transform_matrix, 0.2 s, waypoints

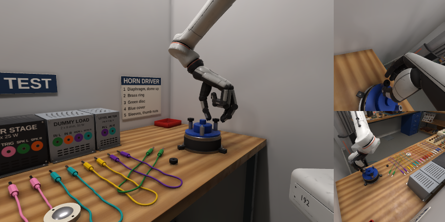R 261 -451 918, 0 -1 -100, -97 23 0, 32, tips 22 39 176, 34 93 178, 9 93 178, -14 57 93, -31 57 82. Base. Camera 422 260 1038, 4 -99 -14, -100 -4 0
matrix: -0.234 -0.972 -0.003 0.261 -0.972 0.234 -0.009 -0.451 0.010 0.001 -1.000 0.918; gripper: 0.032; thumb: 0.022 0.039 0.176; index: 0.034 0.093 0.178; middle: 0.009 0.093 0.178; ring: -0.014 0.057 0.093; little: -0.031 0.057 0.082
base: 0.000 0.000 0.000

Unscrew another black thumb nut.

matrix: -0.665 -0.747 -0.002 0.260 -0.747 0.665 0.006 -0.451 -0.003 0.005 -1.000 0.916; thumb: 0.022 0.039 0.177; ring: -0.014 0.058 0.093; little: -0.031 0.056 0.083
